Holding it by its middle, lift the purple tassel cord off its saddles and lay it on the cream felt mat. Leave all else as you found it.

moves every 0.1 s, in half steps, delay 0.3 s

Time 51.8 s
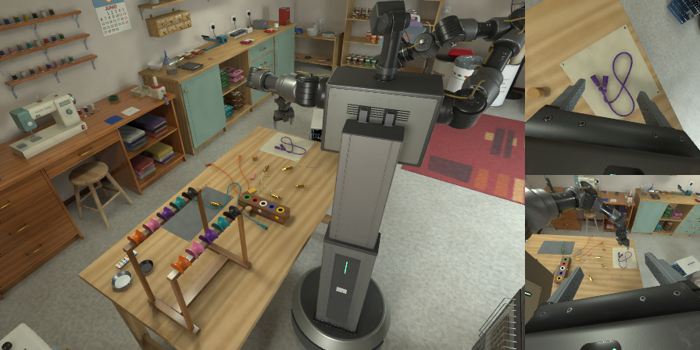C538 R604617574429549550543473586110e715578542 L518738674497593536597494524093e485639611

hold
hold
hold
hold
hold
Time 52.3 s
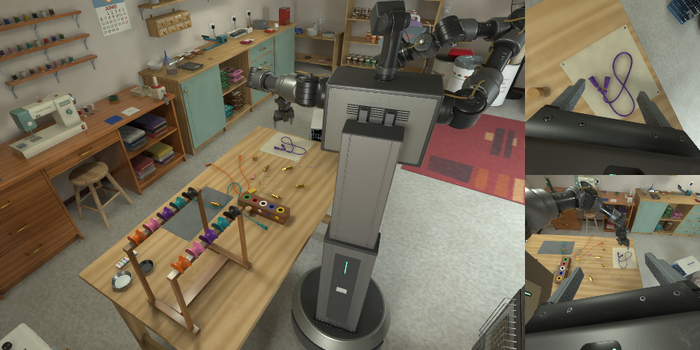C538 R604617574429549550543473586110e715578542 L518738674497593536597494524093e485639611

hold
hold
hold
hold
hold
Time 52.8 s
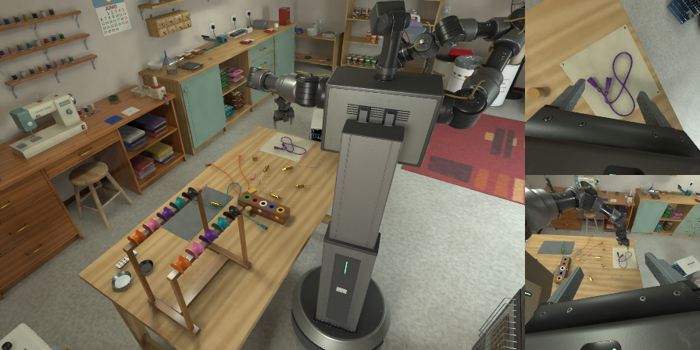C538 R604617574429549550543473586110e715578542 L518738674497593536597494524093e485639611

hold
hold
hold
hold
hold
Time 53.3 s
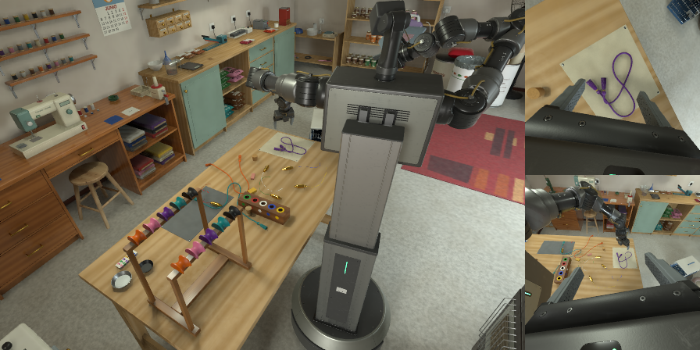C538 R604617574429549550543473586110e715578542 L518738674497593536597494524093e485639611

hold
hold
hold
hold
hold
